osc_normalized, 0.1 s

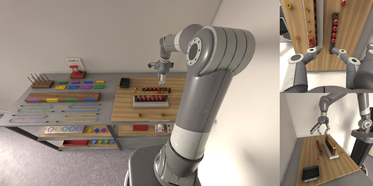R 597 -100 219, 7 -1 -100, 99 -14 7, 37, tips 0 -31 176, 30 124 157, 0 29 178, -30 125 157. Base. Camera 17 145 774, 65 -10 -76, -15 -99 0

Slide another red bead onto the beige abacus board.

[-0.101, 0.037, -0.012, 0.000, 0.000, 0.000, 0.52, 0.000, 0.000, 0.000, 0.000, 0.000, 0.000, 0.000, 0.000, 0.000, 0.000, 0.000, 0.000, 0.000, 0.000, 0.000]
